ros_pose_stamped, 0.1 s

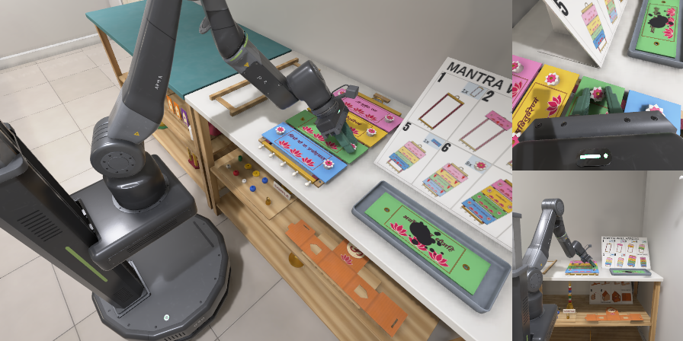R 571 -345 37, 29 -64 -71, -92 -40 0, 28. Base. Camera 4 -586 551, 43 49 -75, 76 -65 1
pose: {position: {x: 0.5708, y: -0.3451, z: 0.0369}, orientation: {x: 0.774, y: -0.506, z: 0.319, w: 0.207}}
gripper: {position: 0.0284}
base: {forward: 0.0000, left: 0.0000, turn_left: 0.000}

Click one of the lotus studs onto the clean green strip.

pose: {position: {x: 0.5705, y: -0.3449, z: 0.0368}, orientation: {x: 0.773, y: -0.505, z: 0.322, w: 0.210}}
gripper: {position: 0.0464}
base: {forward: 0.0000, left: -0.0001, turn_left: 0.000}
